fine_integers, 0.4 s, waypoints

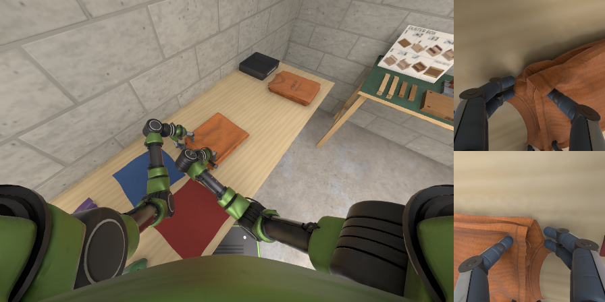R 477 94 22, 15 -11 -98, -78 59 -19, 49, tips 0 -35 146, 12 31 147, -12 31 147. L 617 234 24, 12 -22 -97, 47 -85 25, 46, tips 0 32 145, 12 -31 146, -12 -31 146. Base. Head 0 58. Camera 102 2 761, 53 0 -85, 0 -100 0
47748,9390,2236,-13536,27279,-2601,4950,0,-3543,14616,1151,3112,14658,-1152,3121,14655,61697,23370,2356,28034,7189,911,4634,0,3247,14496,1152,-3096,14609,-1152,-3098,14612,0,0,0,1,10114

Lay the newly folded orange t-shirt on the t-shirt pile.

48214,8978,2139,-13452,27104,-3175,150,0,-509,13601,1152,902,14086,-1152,948,14082,61818,23218,2224,27643,7091,1076,3193,0,2067,14237,1151,-2221,14435,-1152,-2217,14435,-13,12,0,4,10116
